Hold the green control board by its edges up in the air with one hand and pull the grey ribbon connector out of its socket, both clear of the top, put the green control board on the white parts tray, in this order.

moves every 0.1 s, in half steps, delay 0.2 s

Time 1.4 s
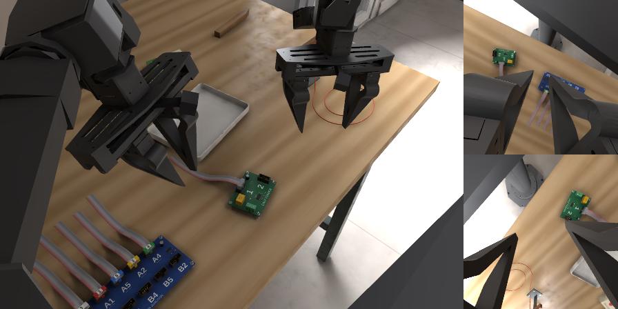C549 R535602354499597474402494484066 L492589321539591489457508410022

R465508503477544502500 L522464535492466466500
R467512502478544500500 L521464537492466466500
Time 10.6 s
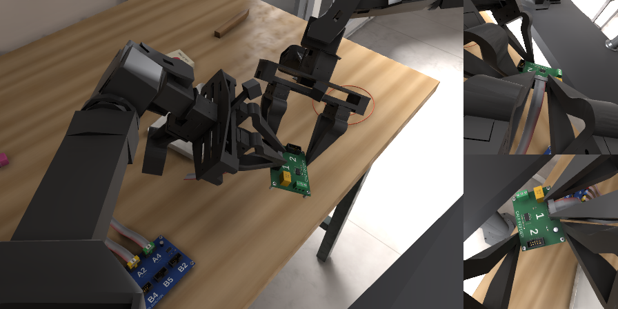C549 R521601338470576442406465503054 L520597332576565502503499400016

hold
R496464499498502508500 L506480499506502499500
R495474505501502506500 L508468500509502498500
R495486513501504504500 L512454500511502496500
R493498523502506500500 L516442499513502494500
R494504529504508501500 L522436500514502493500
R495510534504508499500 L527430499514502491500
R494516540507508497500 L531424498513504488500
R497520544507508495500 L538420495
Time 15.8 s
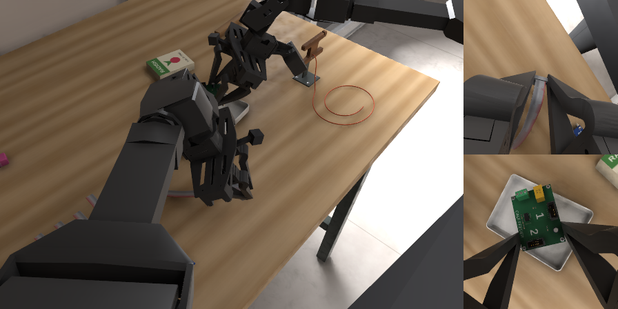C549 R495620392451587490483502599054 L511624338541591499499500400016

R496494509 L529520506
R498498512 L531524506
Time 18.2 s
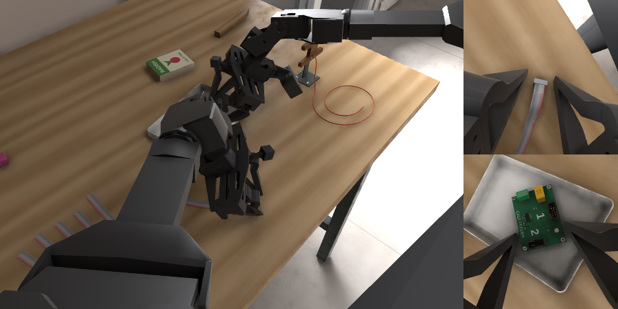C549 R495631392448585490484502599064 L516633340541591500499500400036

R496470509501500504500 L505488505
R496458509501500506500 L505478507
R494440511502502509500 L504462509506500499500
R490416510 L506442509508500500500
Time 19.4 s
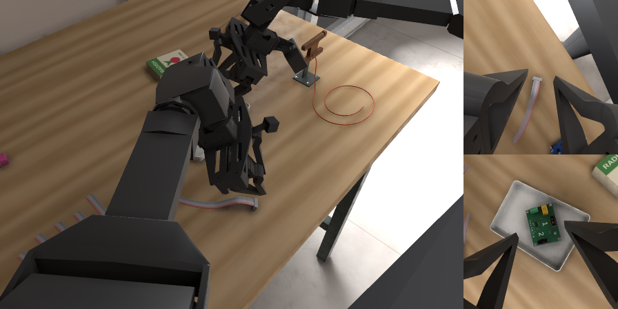C549 R495614392449585489483502599064 L516617340541591499500499400036

hold
hold
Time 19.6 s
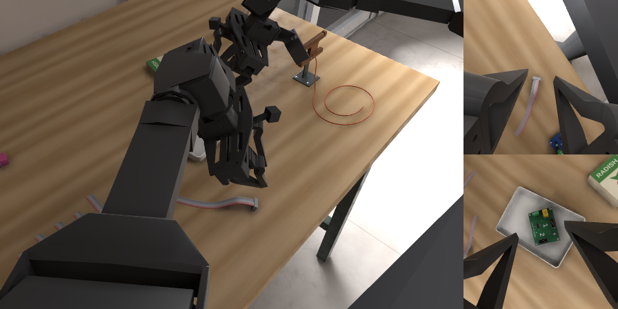C549 R495612392449585490484502599064 L516614340541591499499499400036

hold
L507450507
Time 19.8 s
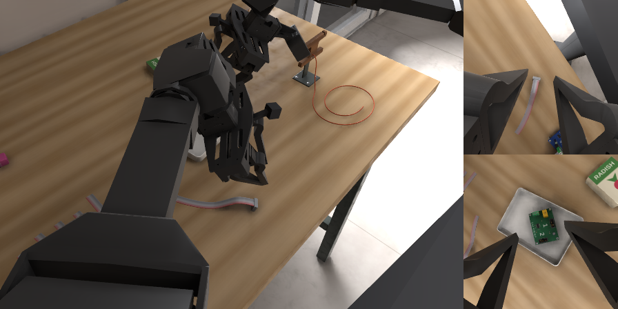C549 R495611392449585490483502599064 L516613340541591499499499400036

hold
hold
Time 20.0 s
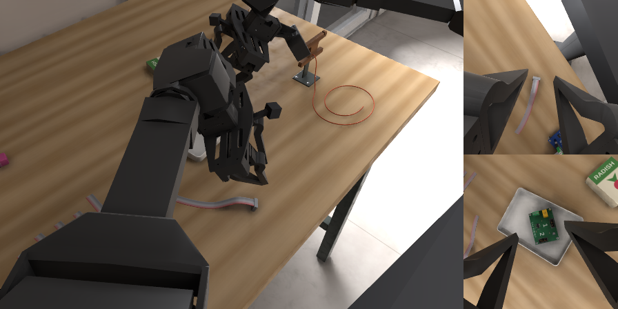C549 R495611392449585490483502599064 L516613340541591499499499400036

hold
hold
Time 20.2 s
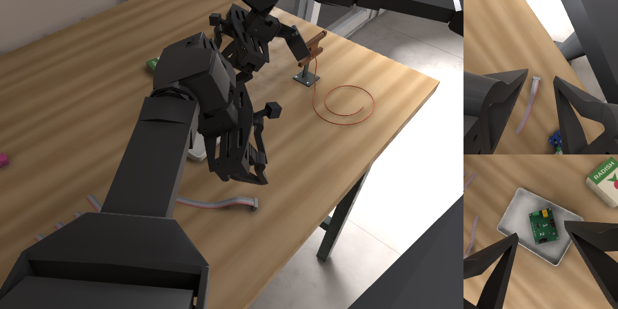C549 R495611392449585490483502599064 L516613340541591499499499400036

hold
hold
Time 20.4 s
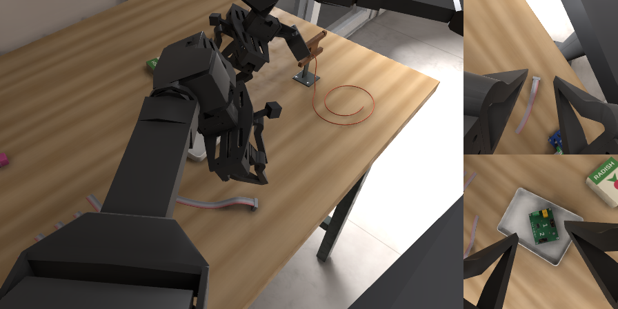C549 R495611392449585490483502599064 L516613340541591499499499400036

hold
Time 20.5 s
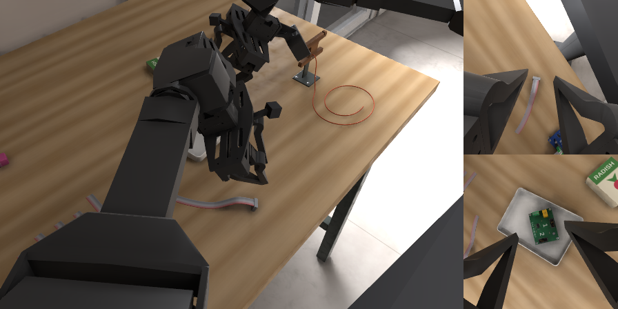C549 R495611392449585490483502599064 L516613340541591499499499400036

hold
hold
hold
hold
hold
hold
hold
hold
hold
hold
hold
hold
hold
hold
hold
hold
hold
L505454507
hold
hold
hold
hold
hold
hold
hold
hold
hold
hold
hold
hold
hold
hold
hold
hold
hold
hold
hold
hold
hold
hold
hold
hold
hold
hold
hold
hold
hold
hold
hold
hold
hold
hold
hold
L505456507511500498500
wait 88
done
